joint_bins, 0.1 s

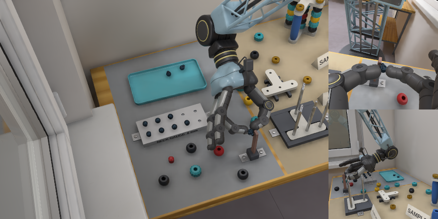R joints -3 56 21 91 3 98 -79, 499 205 876, -91 -6 -41, -14 98 16, 7, tips 0 -16 158, 30 95 176, 0 15 160, -30 95 176. Torso joints 447. Base. Camera -47 462 1715, 62 -6 -78, -19 -98 -8

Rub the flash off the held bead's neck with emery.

128 131 128 127 127 126 128 0 128 128 128 128 128 128 128 128 128 128 128 128 128 128 128 128
